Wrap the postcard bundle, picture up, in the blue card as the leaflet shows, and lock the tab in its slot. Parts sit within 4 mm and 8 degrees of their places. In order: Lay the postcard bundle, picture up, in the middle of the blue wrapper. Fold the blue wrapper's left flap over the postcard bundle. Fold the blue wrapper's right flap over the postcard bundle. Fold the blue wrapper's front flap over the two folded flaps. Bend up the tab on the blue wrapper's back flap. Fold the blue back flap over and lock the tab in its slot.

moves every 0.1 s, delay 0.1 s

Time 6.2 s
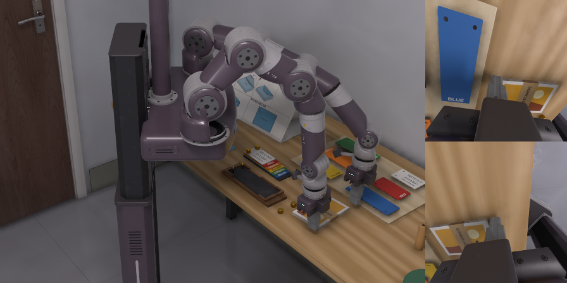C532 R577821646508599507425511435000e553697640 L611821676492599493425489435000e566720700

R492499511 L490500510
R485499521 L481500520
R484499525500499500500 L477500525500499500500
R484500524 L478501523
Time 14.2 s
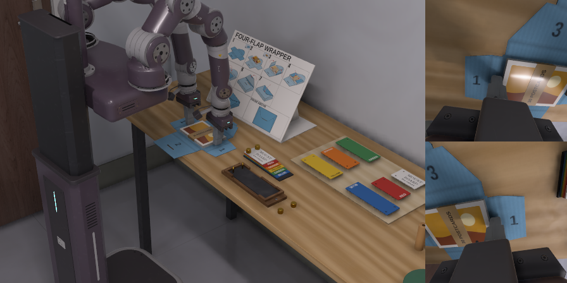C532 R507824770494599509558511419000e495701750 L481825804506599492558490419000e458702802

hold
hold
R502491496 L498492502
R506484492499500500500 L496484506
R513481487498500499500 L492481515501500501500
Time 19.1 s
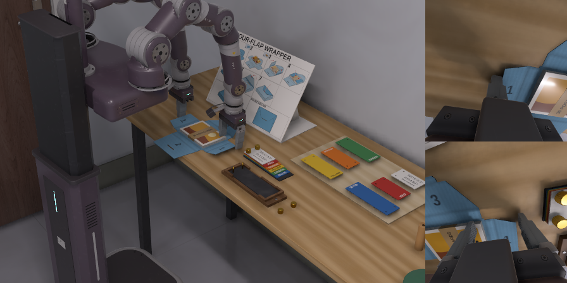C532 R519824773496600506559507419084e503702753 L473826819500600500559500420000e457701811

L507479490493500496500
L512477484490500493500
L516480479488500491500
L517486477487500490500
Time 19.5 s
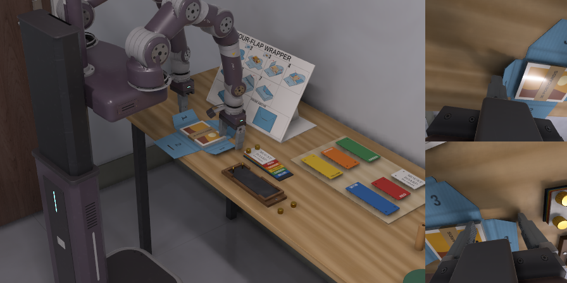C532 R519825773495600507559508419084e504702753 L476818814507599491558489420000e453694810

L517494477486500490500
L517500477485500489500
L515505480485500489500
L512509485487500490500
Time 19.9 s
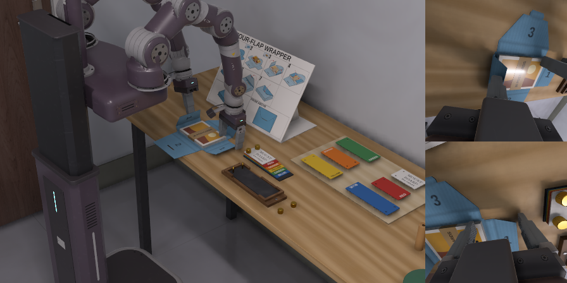C532 R519825773495600507559508419084e504702753 L483814804521593471555464424000e447697808

L507513491492500494500
L502515496
L499513499
L498509501
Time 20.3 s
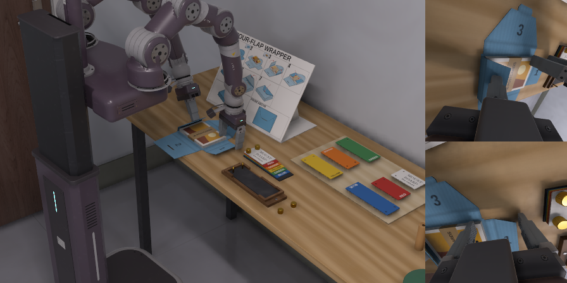C532 R519825773495600507559508419084e504702753 L487819800529587460551450430000e446706809

L497508502500499500500
L496507502
hold
hold
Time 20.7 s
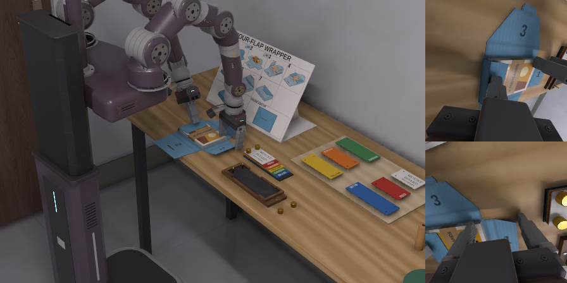C532 R519825773495600507559508419084e504702753 L487821800530586459550449430000e445709810

hold
L496505502
L496505503
L495505504
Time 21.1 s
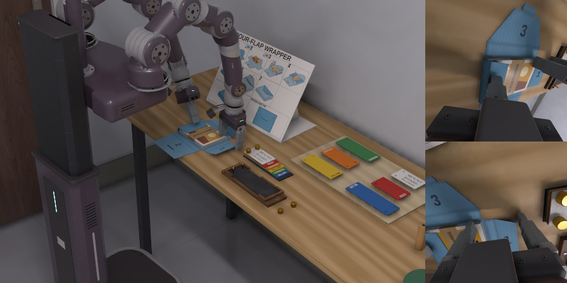C532 R519825773495600507559508419084e504702753 L487822800530586459550449430000e445709810

R498503499499500499500
R498502500502500502500
R497500501506499505500 L497505501
R496498503505499503500
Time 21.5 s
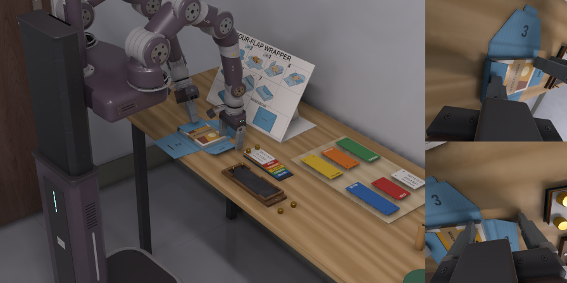C532 R519825773494599509559511420084e504703752 L486821801530586459550449430000e445709811

R496495505 L497505501501500501500
R495491505
R495485506
R491479511500500501500
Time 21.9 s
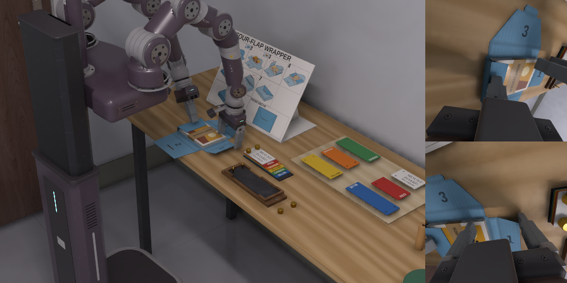C532 R517823774491599513559516421085e502702750 L486821801530586459551449430000e445708811

R487475516501500502500
R484478520503500502500
R483484522504500502500
R482492522
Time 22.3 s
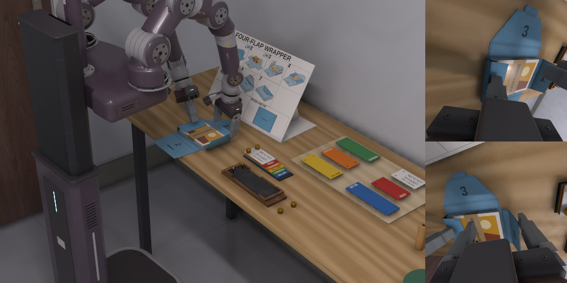C532 R513814780490598515559518421084e499694752 L486821801530586459551449430000e445708811

R483498522
R485503519
R489507515
R492513510497500498500
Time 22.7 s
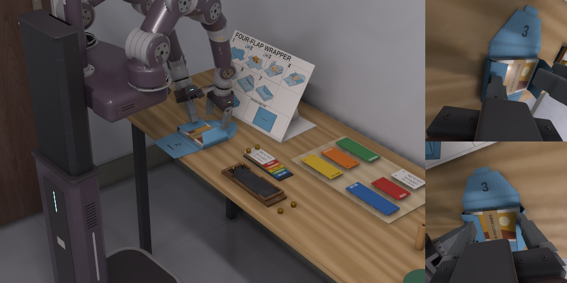C532 R506812790489598516559520421084e494693757 L486821801530586459551449430000e445708811

R494517507492500495500
R496518504490500492500
R498517502490500491500
R499513501493500494500
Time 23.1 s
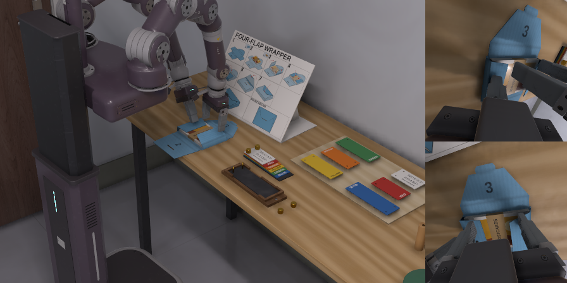C532 R503819793495600506560508420084e491698767 L486821801530586459551449430000e445708811

R500509500
R500505499
hold
hold
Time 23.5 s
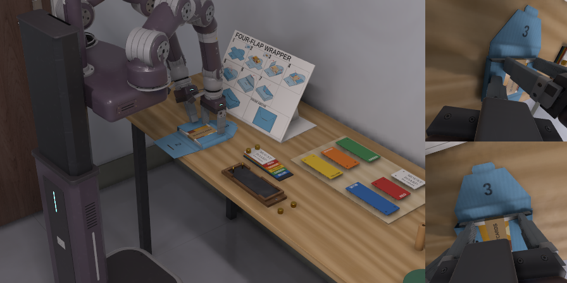C532 R503823794501600500560499420084e489701771 L486821801530586459550449430000e445708811

R501503498500500500509 L499506498
R502503496
hold
R503503496 L498503499502500502500
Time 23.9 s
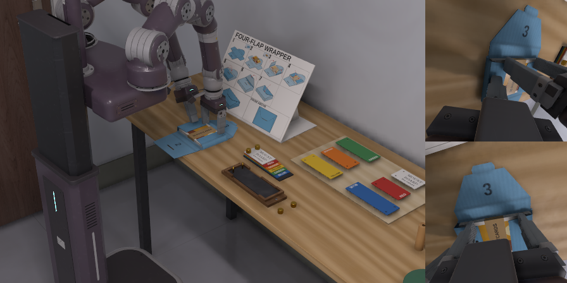C532 R503823793501600500560499420084e490701771 L486821801530586459550449430000e445708811

L493493505510499508500
L487482510517501513500
L481481507517509509500
L475490500512517503500
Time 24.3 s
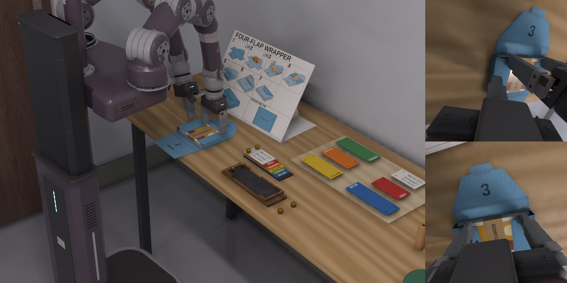C532 R504822793501600499559499420093e490701771 L482817804520594473554467422000e447700808

L473496497509521500500
L473497497508523500500
L472497496508523500500
L473497493508523500500
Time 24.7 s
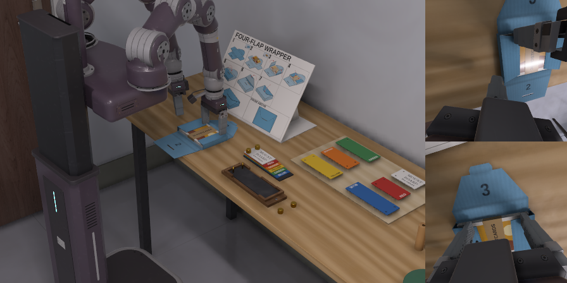C532 R504822793501600499559499420093e490701771 L470815804513598482526479406000e444693804

L475500477506527501500
L477503459504532502500
L478505451502534503500
L478506451502534503500
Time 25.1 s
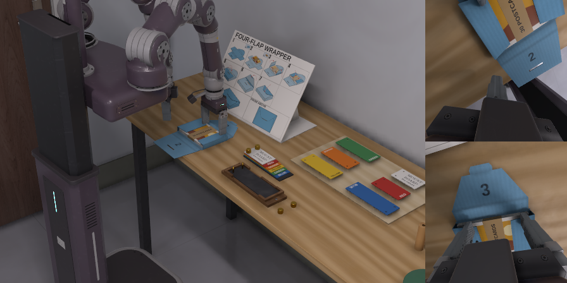C532 R504822793501600499559499420093e490701771 L459815791505599486483487402000e440691796

L478509452501534503500
L479513455501534502500
L484516467501534502500
L490516480501532503500
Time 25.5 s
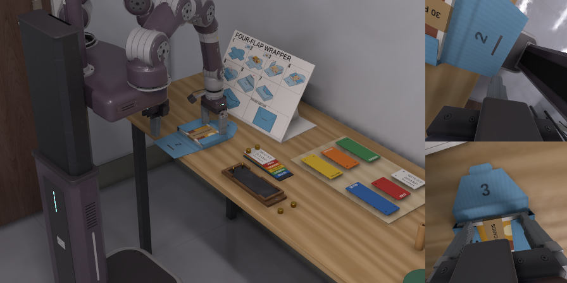C532 R504822793501600499559499420093e490701771 L450820772494599490437489424000e441694779

L496510491500520502500
L500503497
hold
hold
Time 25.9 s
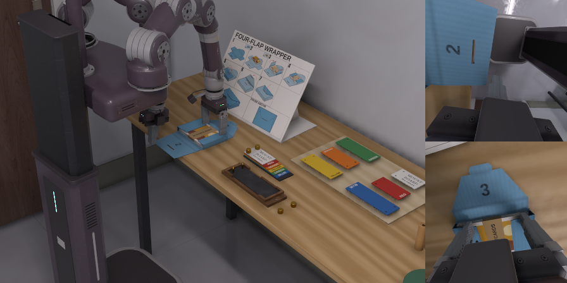C532 R504822793501600499559499420093e490701771 L448824768490599493420488441000e444698773

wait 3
L500500499
hold
hold
L500500500
hold
L501507500
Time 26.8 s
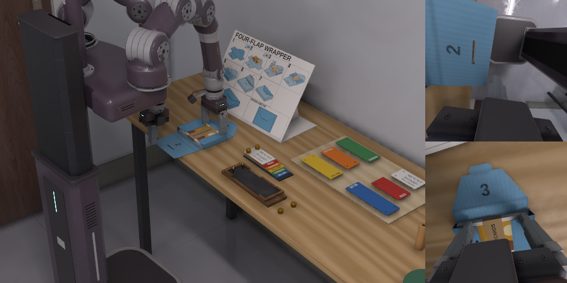C532 R504822793501600499559499420093e490701771 L448824768490599492420488441000e444698773

L502520500501500500500
L503522501
L505511503
L505497504
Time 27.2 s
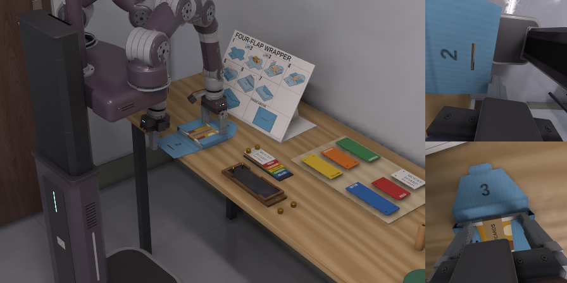C532 R504822793501600499559499420093e490701771 L449831768490599493420488441000e446705773

L504488502
L505480503500500498500
R499504498 L507472506498500497500
L512466510496500493500
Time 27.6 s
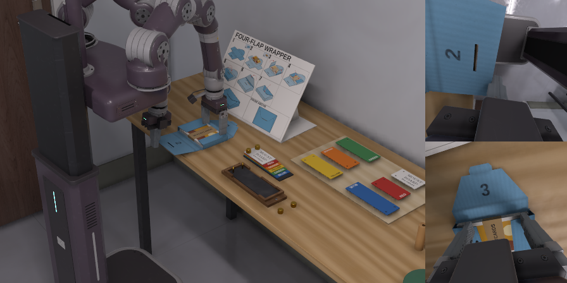C532 R504822793501600499559499419093e490701771 L450827769490599493420488441000e446701774

L518462515493499489500
L524464519491499486500e468475523
L527470521490499485500e482482525
L530478524489498485500e493489528
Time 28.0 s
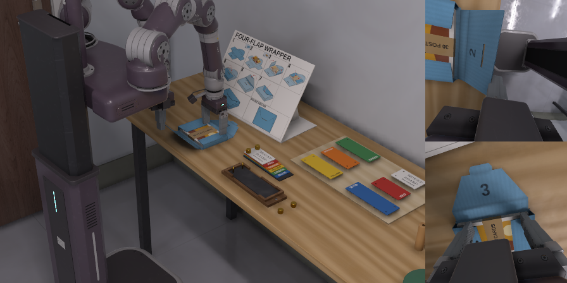C532 R504822793502600500559499419093e490701771 L458811775505598483419493441000e434688782

L534484526488498485500e500498531
L535491526488499486500
L533498526488499488500
L530506524491499492500
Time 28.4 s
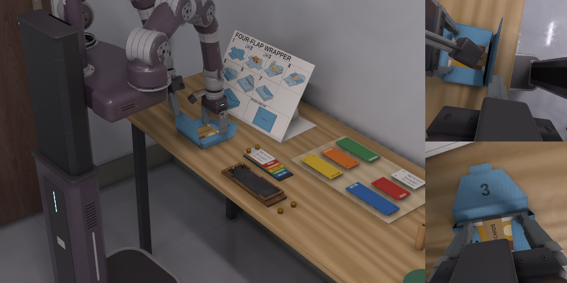C532 R504822793502600499559499419093e490701771 L472804785525590465420500441000e433688795

L526515521496500496500
L521521517
L515524512
L506523505
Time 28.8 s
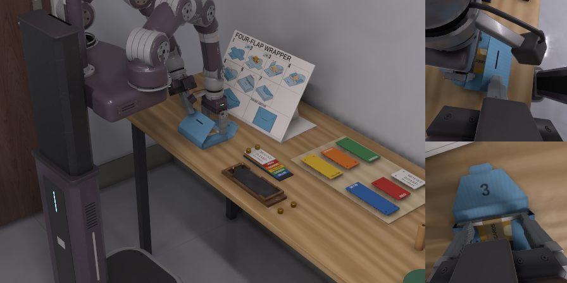C532 R504822793501600499559499419093e490701771 L483810795531585457419500441000e437700804

L495519496501499500500
L489515491
L490513492
R501499500 L494509496
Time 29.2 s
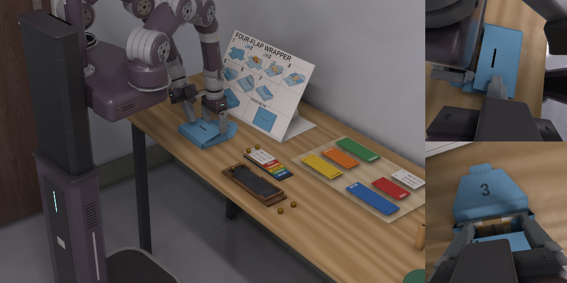C532 R504822793501600499559499419093e490701771 L483818795532585458420500440000e438707804

R505492503
R511489509501490501463
R513491512501474501500
R513495514501462502500
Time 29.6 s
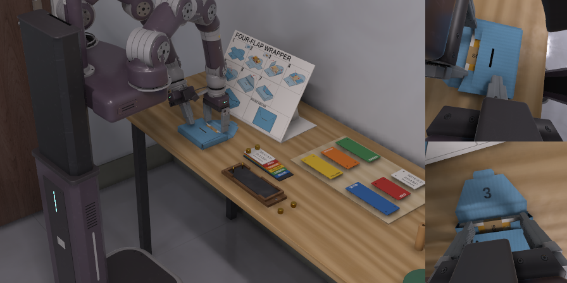C532 R507820795501600500564499423076e491699770 L483820794532585458420501440000e437708804

R514497515500459502500
R514499515500459501500
R514500515501459501500
R513502514501459501500
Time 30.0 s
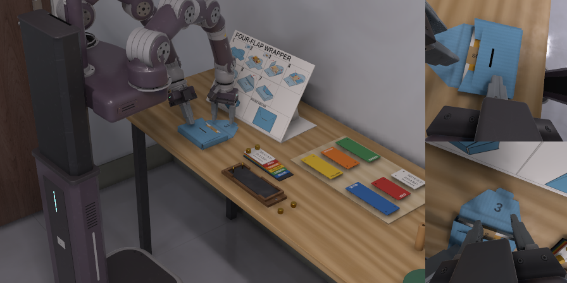C532 R513819801499600499596501472056e494702771 L483820794532585458420501440000e437708804

R513505513501459501500
R510508511501459501500
R506511507501459501500
R502511503501468501500
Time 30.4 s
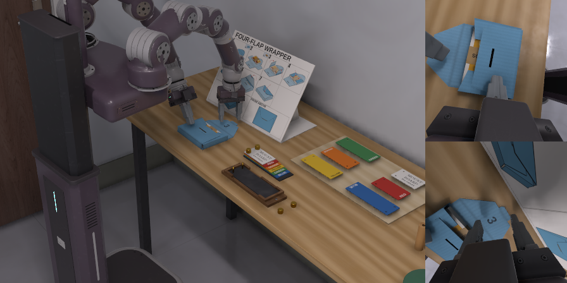C532 R519821806497600499594503534056e496710771 L483820794532585458420501440000e437708804

R500510500500485500500
R500508500
R499508500501500500500
R499506500
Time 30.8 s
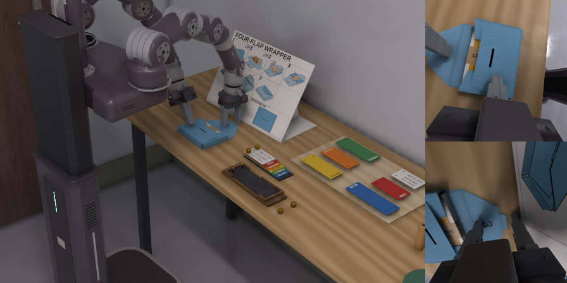C532 R520826807497600497580504560056e496716771 L483820794532585458420501440000e437708804

hold
hold
R497502497
R495500495
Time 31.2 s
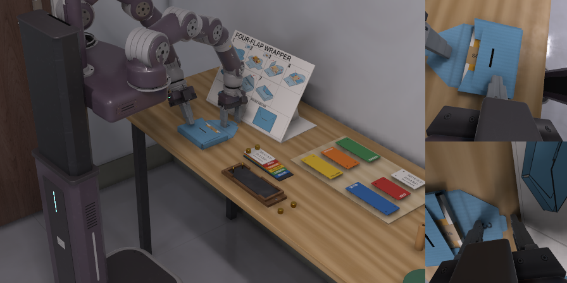C532 R520826807498600499580503560056e496717771 L483820794533585458420501440000e437709804

R493499493
R492499493
R495500496
R496500497
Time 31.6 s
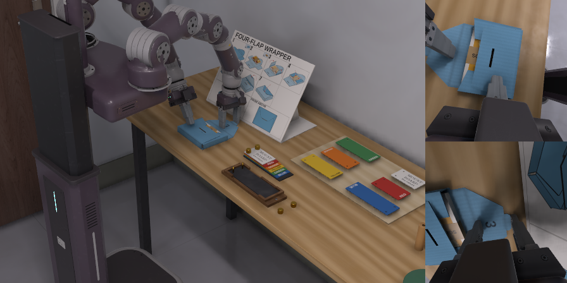C532 R518826806497600499580503560057e495714771 L483820794532585458420501440000e437708804

hold
R496498497
R496493497
R496488496
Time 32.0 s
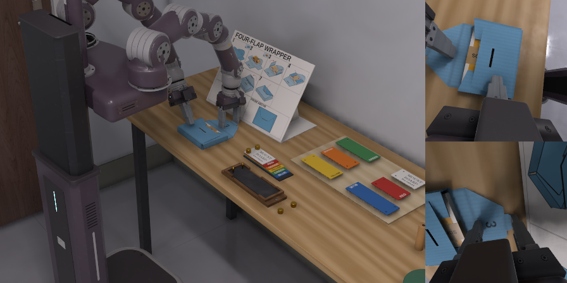C532 R518826806497600499580503560057e495714771 L482820794532585458420500440000e437708804

R494482495
R492478494
R489477492
R487477490
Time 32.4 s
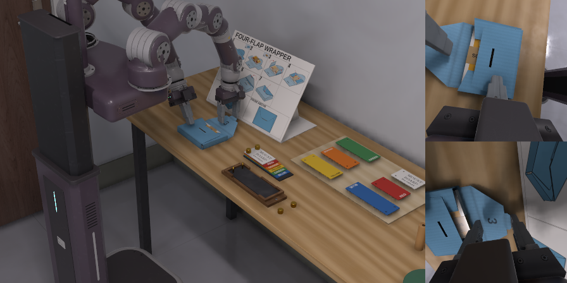C532 R517819805497600499580502560057e495705771 L482820794532585458420501440000e437708804

R487477490
R490482492
R505490504
R520498515499500500480
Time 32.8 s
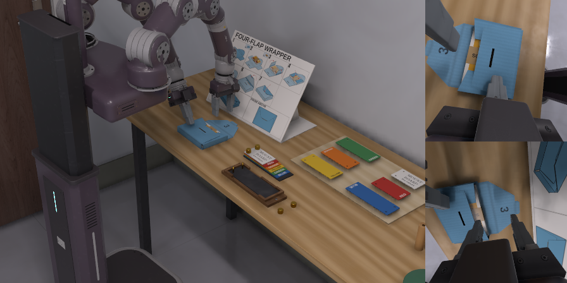C532 R511810801497600499580503560056e493694770 L482820794532585458420501440000e437709804

R523509517499500501500
R517517514499500501500
R509520507
R502518502
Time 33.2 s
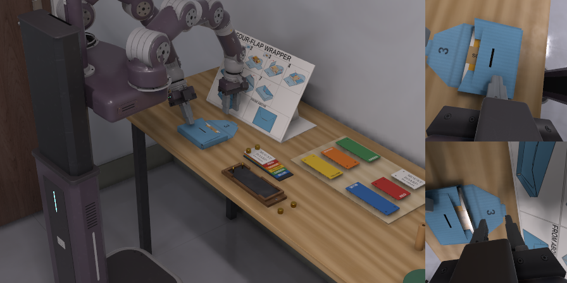C532 R520813807495600497580506560036e496704771 L482820794532585458420501440000e437708804

R499511500
hold
hold
hold
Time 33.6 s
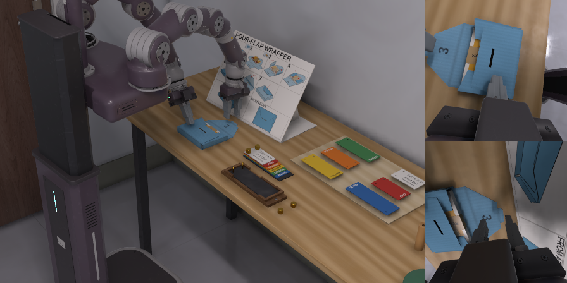C532 R521818808496600497580505560036e497710771 L482820794532585458420501440000e437708804

R498504497500501500520
R496509495500502500500
R497511496
R499511499
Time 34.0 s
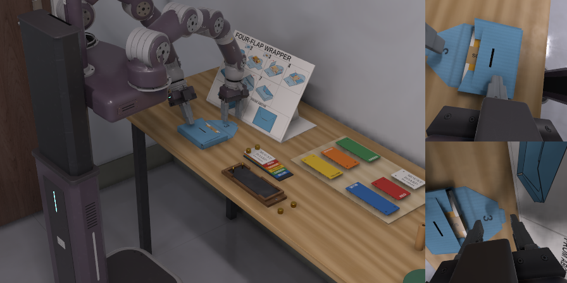C532 R520820806496600497581505559056e496711771 L482820794532585458420501440000e437708804

R499510500
R499508500
R499507499
R499506499
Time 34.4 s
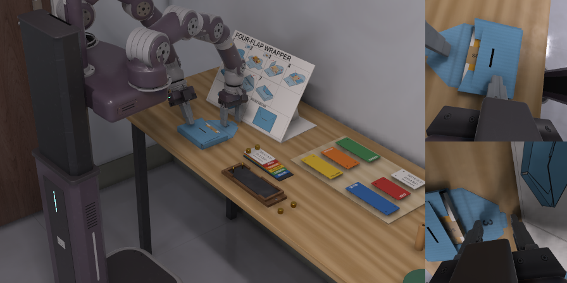C532 R519825806496600497581505558056e496715771 L482820794532585458420501440000e437708804

R497504498
R495502497
R494502495
R493501495
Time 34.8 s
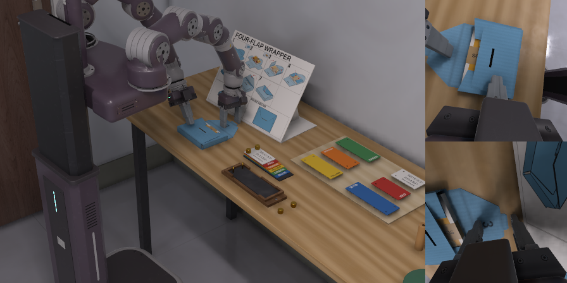C532 R519826806497600498581504558057e496716770 L482820794532585458420501440000e437708804

R493501495
hold
R496501497
hold
hold
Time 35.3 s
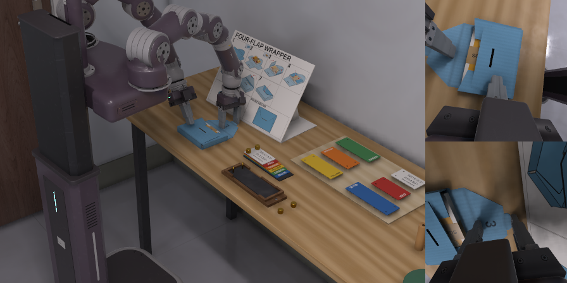C532 R518826805497600498581504558057e495715771 L482820794532585458420501440000e437708804

R497500497
R498499498500500500500
R498498498501500499500
R498496498502500498500
R497493498
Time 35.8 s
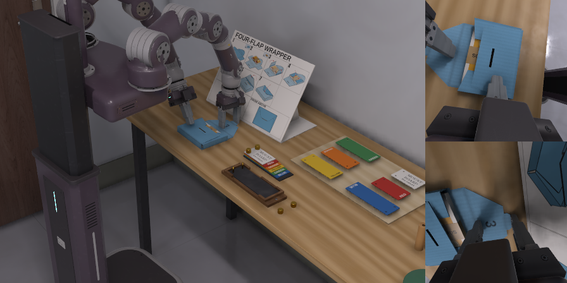C532 R518826805499600500581501558057e495714771 L482820794532585458420501440000e437708804

R497489497
R495484496498500502500
R493479495497500503500
R491475494
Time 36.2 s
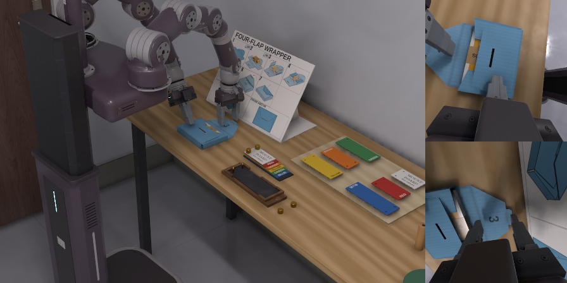C532 R517820804498600499581502558056e495708771 L482820794532585458420501440000e437708804

R489476492
R488479490
R490482492
R505490504
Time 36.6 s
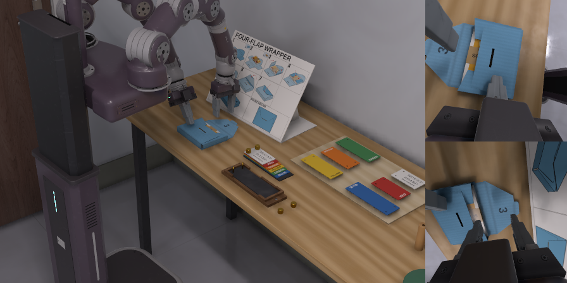C532 R512811801497600498581503558056e493696770 L482820794532585458420501440000e437708804

R520499515499500501480
R523509517
R517517514500500501500
R509520507
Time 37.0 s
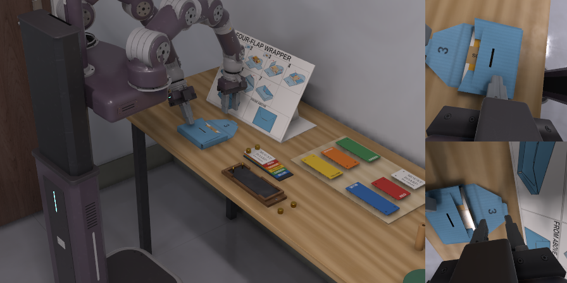C532 R519812806496600497581505558036e496700770 L482820794532585458420500440000e437708804

R502518502
R499511500
hold
R500500499
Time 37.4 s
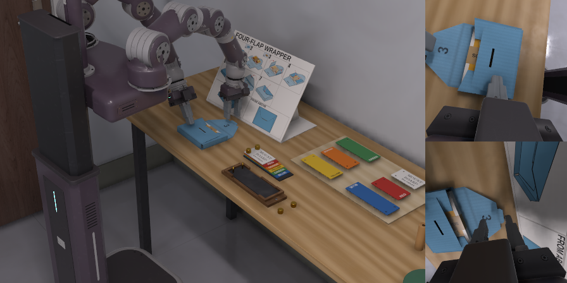C532 R521818807495600498581505558036e497709771 L482820794532585458420501440000e437708804

hold
hold
hold
R496506498498499501520
R493513496
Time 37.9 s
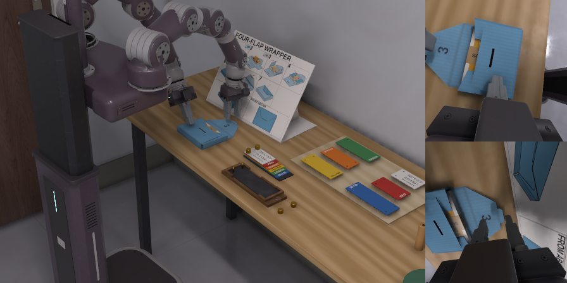C532 R521818807496600498581505558036e497709771 L482820794532585458420501440000e437708804

R495515496499500501500
R498513498
R499509499
R498505499
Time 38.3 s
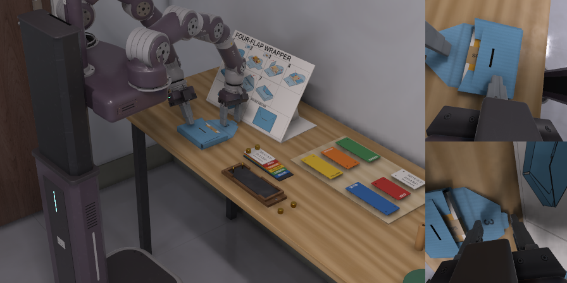C532 R519824806494600495581508559056e496716771 L482820794532585458420501440000e437708804

R497502498
R497500498500500499500
R497499498502500496500
R498497498505500494500
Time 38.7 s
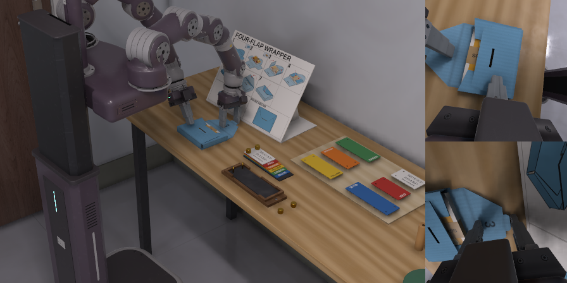C532 R518826805495600495581507559056e496716771 L482820794532585458420501440000e437708804

R498495498506500492500
R497494497505500493500
R495487496500500499500
R492480494495500506500
